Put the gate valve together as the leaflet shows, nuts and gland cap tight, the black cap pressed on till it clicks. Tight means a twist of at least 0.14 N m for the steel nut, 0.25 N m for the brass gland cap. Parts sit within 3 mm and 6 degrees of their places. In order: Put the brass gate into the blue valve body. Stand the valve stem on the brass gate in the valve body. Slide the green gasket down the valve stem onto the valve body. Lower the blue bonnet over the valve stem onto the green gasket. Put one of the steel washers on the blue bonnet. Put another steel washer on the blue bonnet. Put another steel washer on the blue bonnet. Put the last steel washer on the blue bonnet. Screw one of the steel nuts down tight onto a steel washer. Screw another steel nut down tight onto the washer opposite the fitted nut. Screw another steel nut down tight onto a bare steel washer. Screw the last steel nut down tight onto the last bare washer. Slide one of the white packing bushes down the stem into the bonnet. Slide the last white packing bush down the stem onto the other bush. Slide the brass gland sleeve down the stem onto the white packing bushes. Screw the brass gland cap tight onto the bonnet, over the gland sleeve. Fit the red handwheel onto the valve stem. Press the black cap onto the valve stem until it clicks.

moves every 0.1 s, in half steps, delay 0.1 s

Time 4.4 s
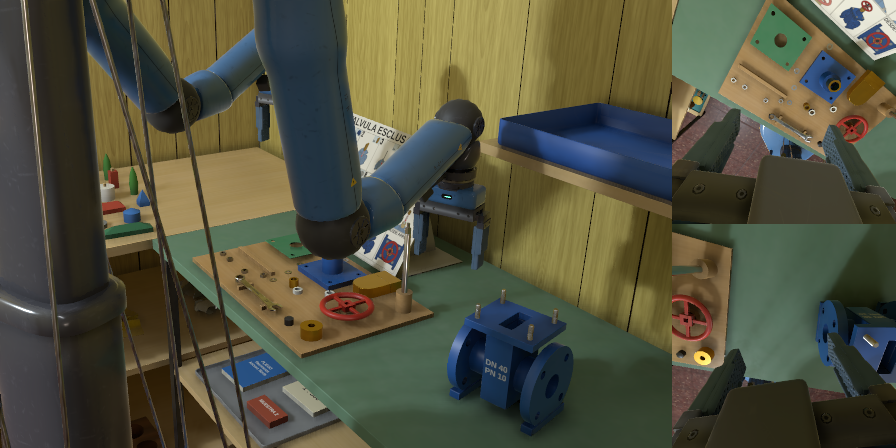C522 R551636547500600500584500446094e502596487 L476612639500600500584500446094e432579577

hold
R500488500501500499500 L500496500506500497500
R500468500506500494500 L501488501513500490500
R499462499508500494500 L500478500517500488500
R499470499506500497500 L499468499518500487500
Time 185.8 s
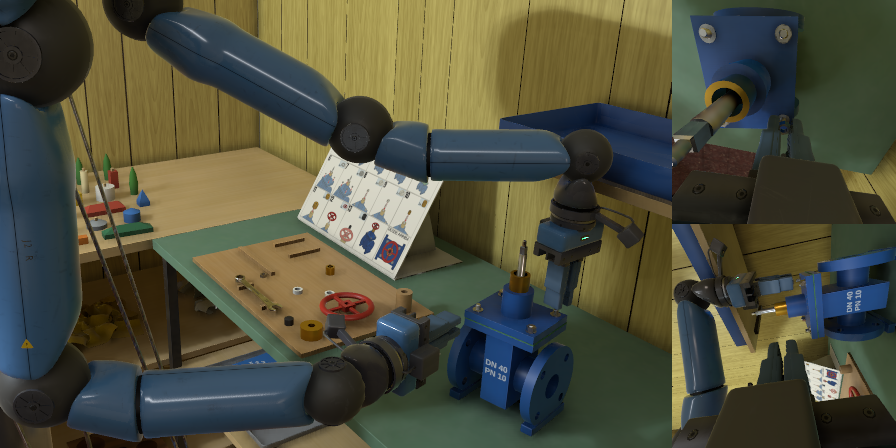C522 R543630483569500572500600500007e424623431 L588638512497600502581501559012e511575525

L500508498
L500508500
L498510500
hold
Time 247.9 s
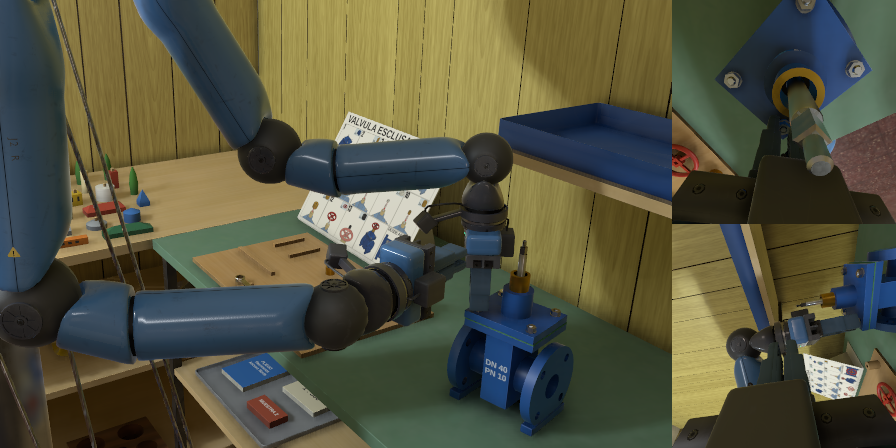C522 R543605483569500572500600500007e424598431 L559640515504600499476500403012e478585531

L499502502504614499500
L499502502504616501500
L499502502506614500500
L499502502506614499500
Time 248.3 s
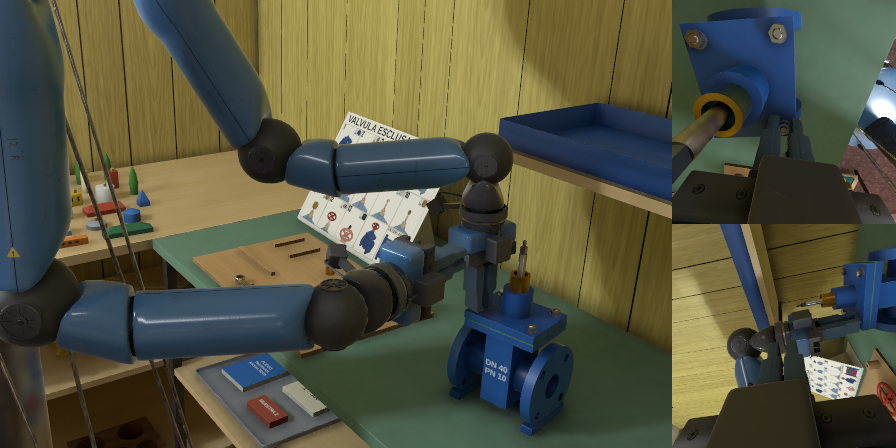C522 R543605483569500572500600500007e424598431 L559641515504600499410503456012e478585531

L499502502506614499500
L499502502506614499500
L499502502506614499500
L499502502506614499500
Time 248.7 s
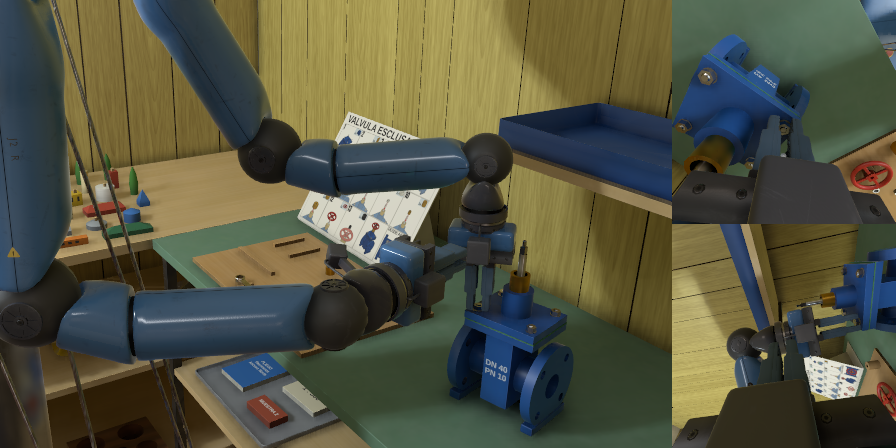C522 R543605483569500572500600500007e424598431 L559641515504600499409504540012e478585531

L500502502506614499500
L500502502506614499500
L500502502504606499510
L500502502502566500507
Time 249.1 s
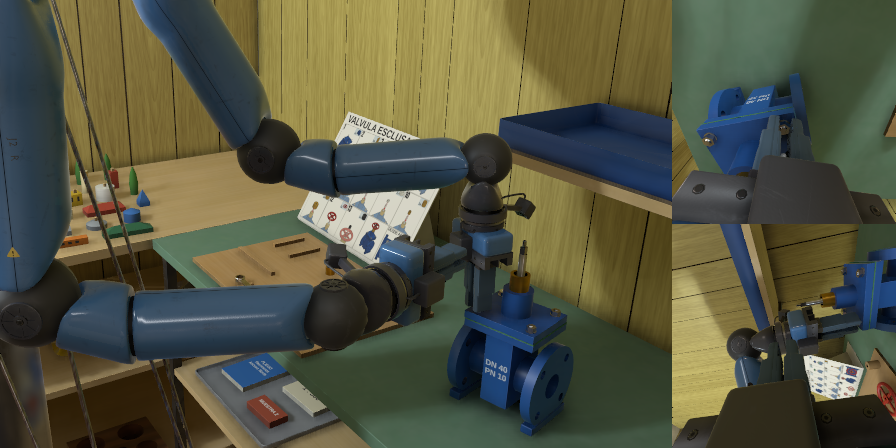C522 R543605483569500572500600500007e424598431 L558641515504600499471502596012e478585531

L500502502502522500500
hold
L500500500500492500500
L500498500498450500500
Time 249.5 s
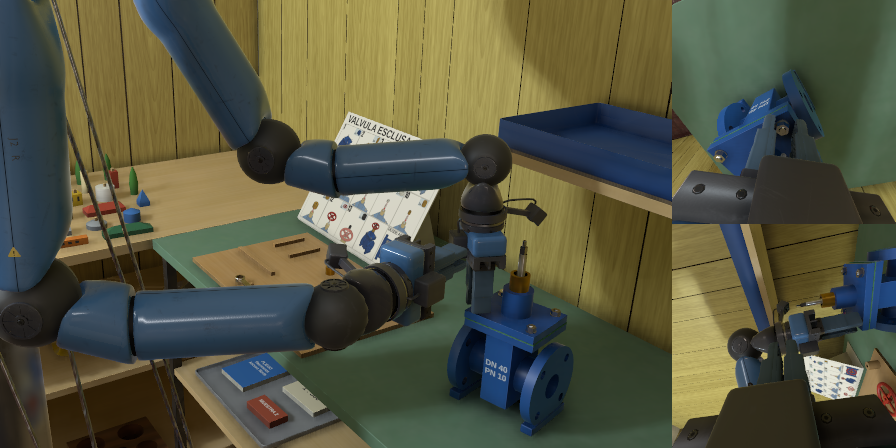C522 R543605483569500572500600500007e424598431 L559641515504600500488501599019e478585531

L500498500496406501500
L500498500496388501500
L500500500496384501500
L500500500496382499500
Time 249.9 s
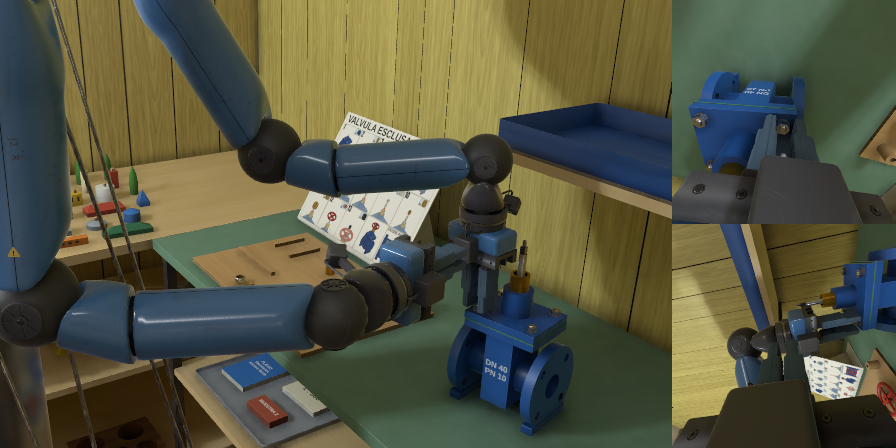C522 R543605483569500572500600500007e424598431 L559641515504600500421503561019e478585531

L500500500496382499500
L498500500494384501500
L500498500494384501500
L500498500496382501500
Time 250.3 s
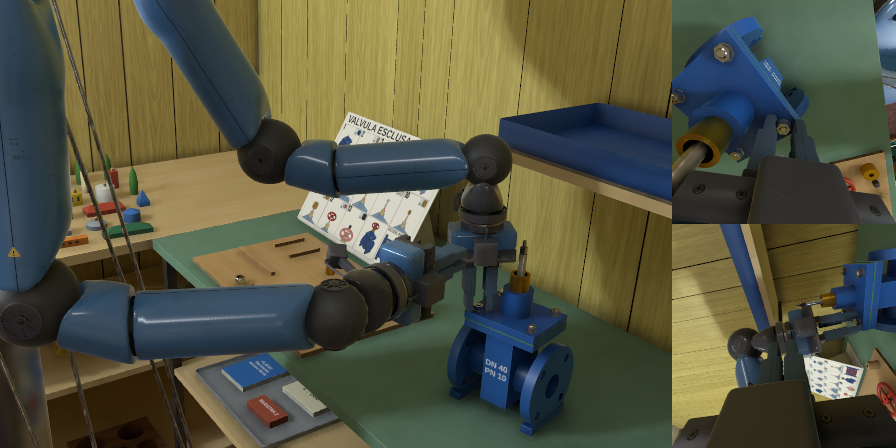C522 R543605483569500572500600500007e424598431 L559641515504600499401504488019e478585531

L500500498496382501500
L500500500494384500500
L500500500494384500500
L498500500496384501500
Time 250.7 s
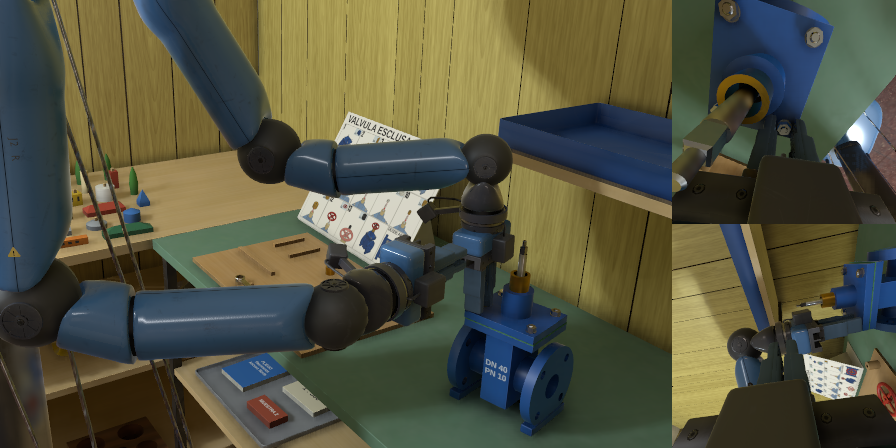C522 R543605483569500572500600500007e424598431 L559641515504600499447502415019e478585531

L498500500496384501500
L500498500494382501500
L500498500494382501500
L500500500496384501500
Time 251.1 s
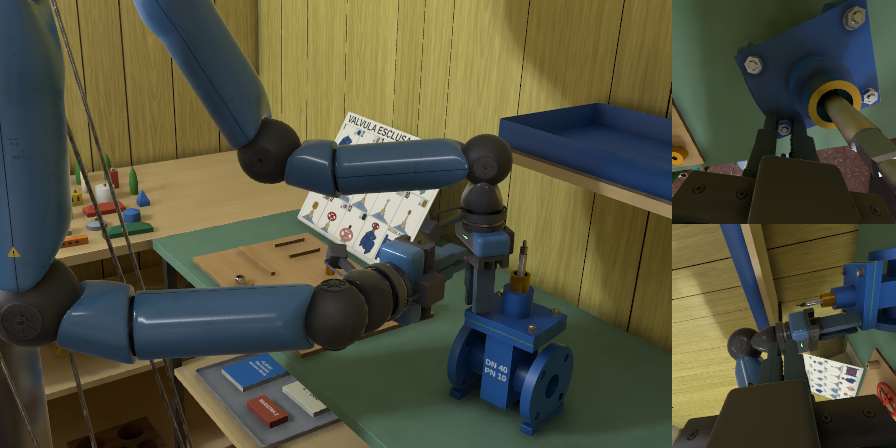C522 R543605483569500572500600500007e424598431 L559641515504600499543498410019e478585531

L500500500496384499500
L500500500496382499500
L498500500494384501500
L500498500494384501500
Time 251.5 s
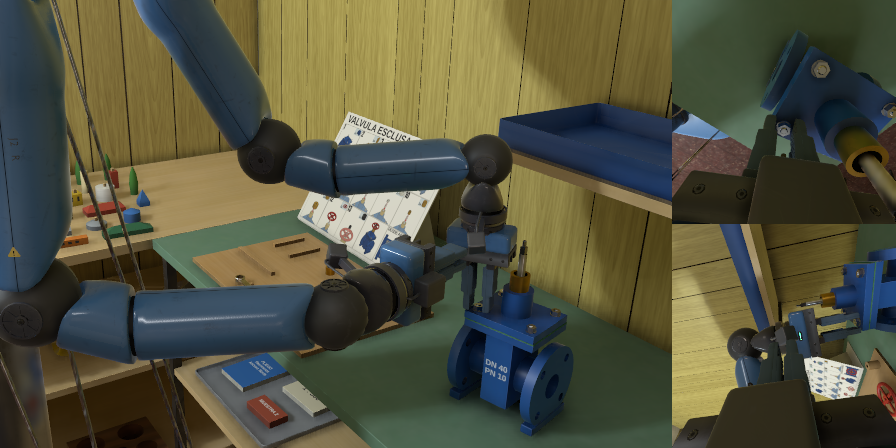C522 R543605483569500572500600500007e424598431 L558641515504600500597496477019e478585531

L500500500496386501481
L500500500496396499500
L500500500496412499500
L498500500498448500500
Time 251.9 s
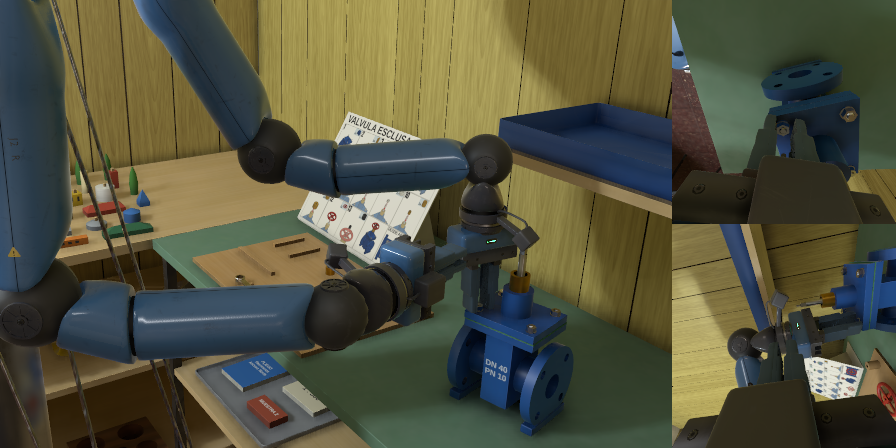C522 R543605483569500572500600500007e424598431 L559641515504600499589497546015e478585531

L500498500
L500498500500498500500
hold
hold
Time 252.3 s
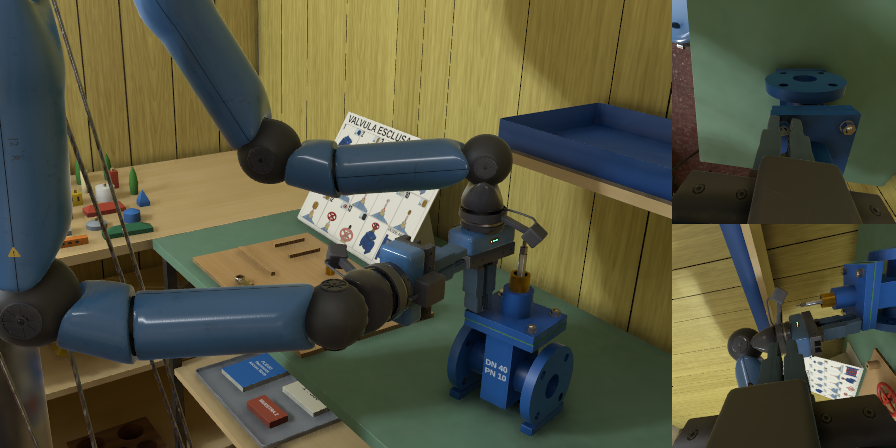C522 R543605483569500572500600500007e424598431 L558641515504600499581498558012e478585531

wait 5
L500496500502548500500
L500496500504596499500
L500496500506612499500
L500496500505612497500
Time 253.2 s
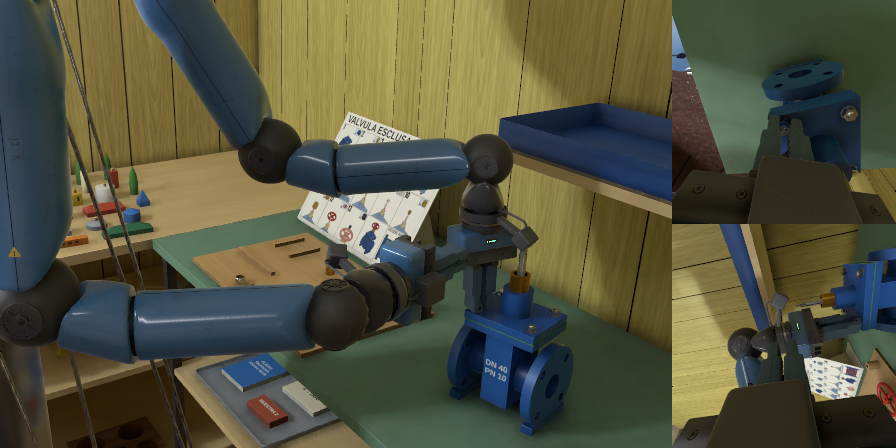C522 R543605483569500572500600500007e424598431 L559641515503600499599497516012e478585531

L500496500505614497500
L498496500506614499500
L498496500506614499500
L498496500506614499500
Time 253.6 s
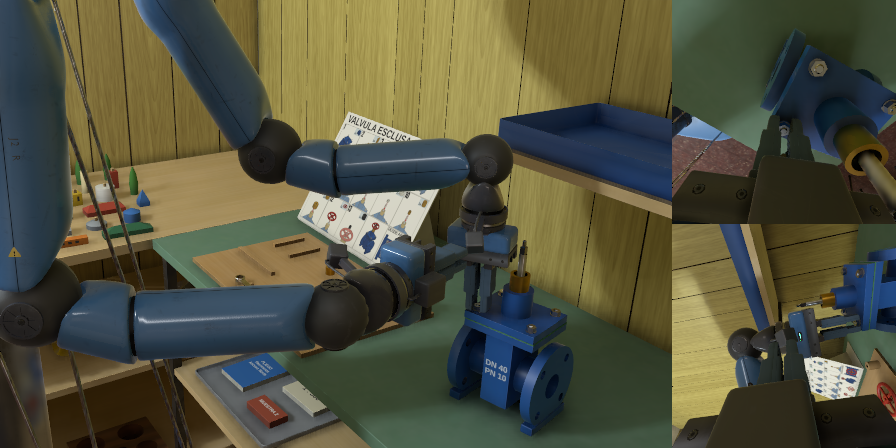C522 R543605483569500572500600500007e424598431 L559641515504600499583497444012e478585531

L498496500504612499500
L498496500504612499500
L498496500506614499500
L498496500506614499500
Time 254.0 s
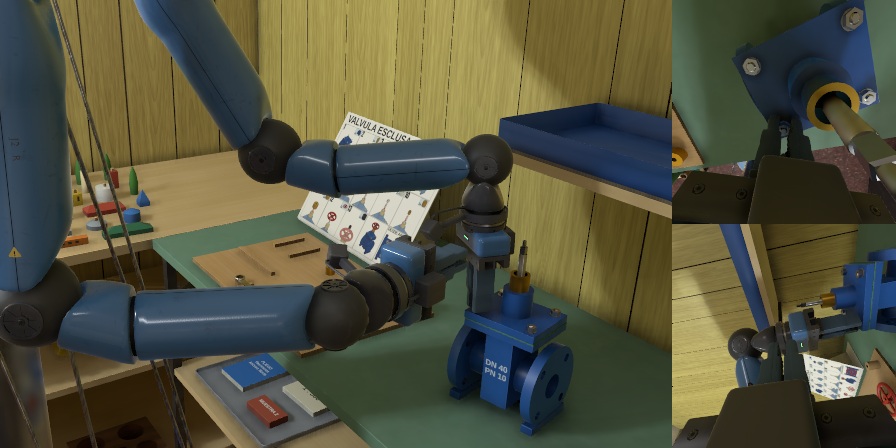C522 R544605483569500572500600500007e424598431 L559641515504600499511498401012e478585531

L498496500506614499500
L498496500506612499500
L499496502508612498500
L499498502508614498500
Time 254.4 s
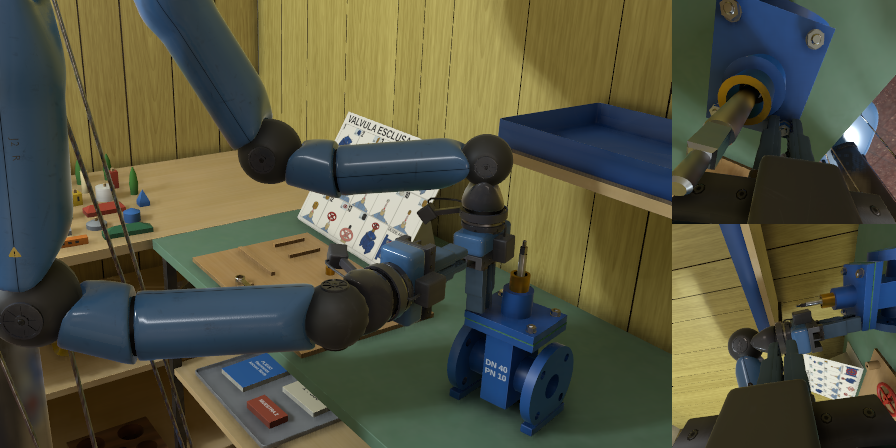C522 R543605483569500572500600500007e424598431 L559641515504600498424502435012e478585531

L499498502508614498500
L499498502506612499500
L499496502506604499500
L499496502506594499500
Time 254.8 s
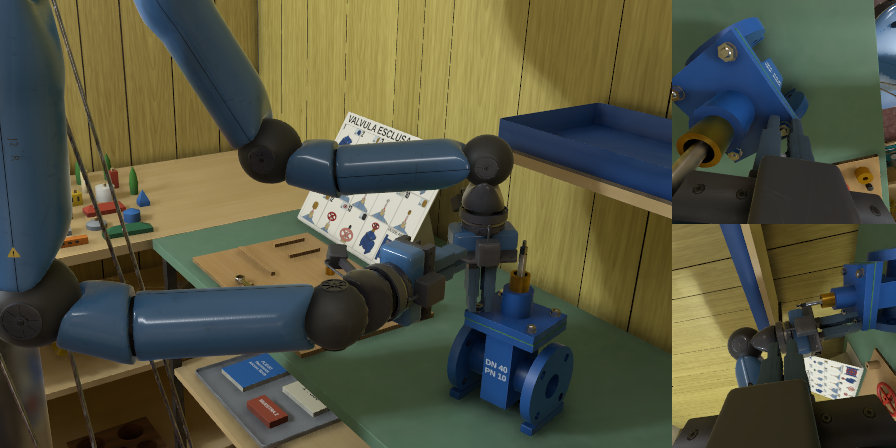C522 R543605483569500572500600500007e424598431 L559641515503600499401503515012e478585531

L499496502503580497500
R498498500 L500496502503568497500
L500496502504556499500
L500496502504542499500
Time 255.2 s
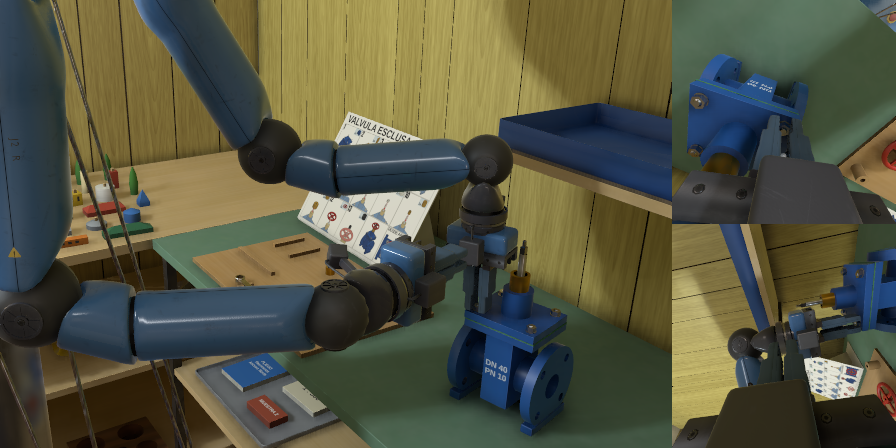C522 R543605483569500572500600500007e424598431 L558641515503600499421503562012e478585531

L500496502501524498500
hold
hold
L500496502500504500510
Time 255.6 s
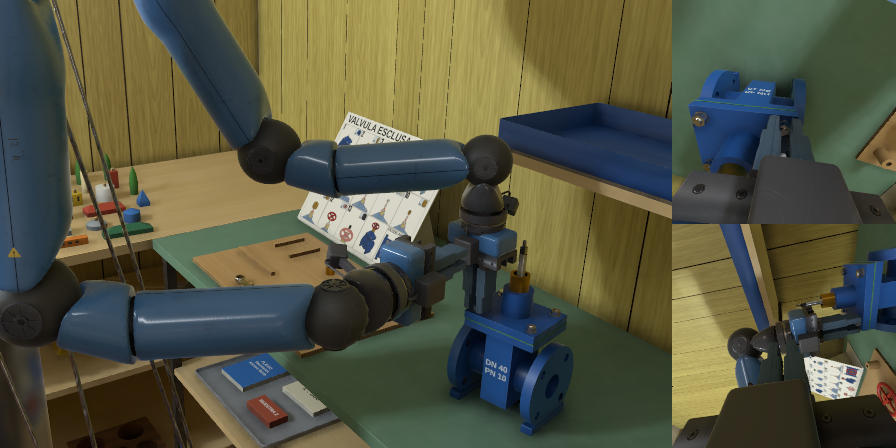C522 R543605483569500572500600500007e424598431 L558641515504600500434503575012e478585531

L500496502500504500509
hold
hold
hold
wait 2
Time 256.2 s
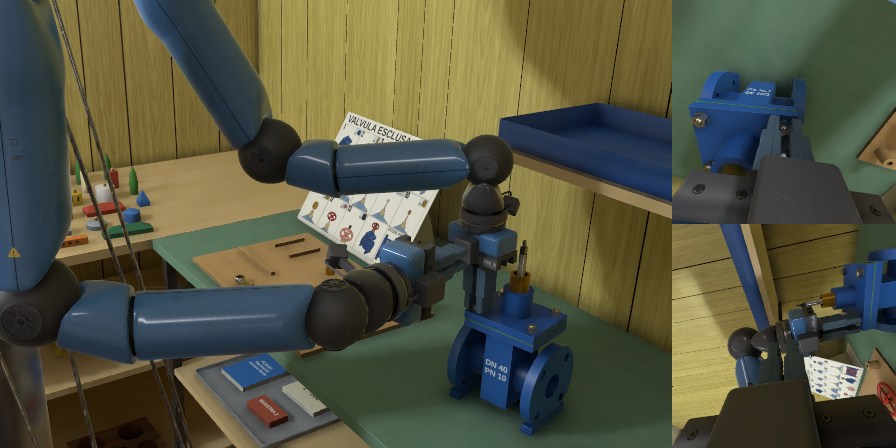C522 R543605483569500572500600500007e424598431 L558641515503600499435503576012e478585531

hold
L497498503
L490484511500498500500
L482470525500494500500
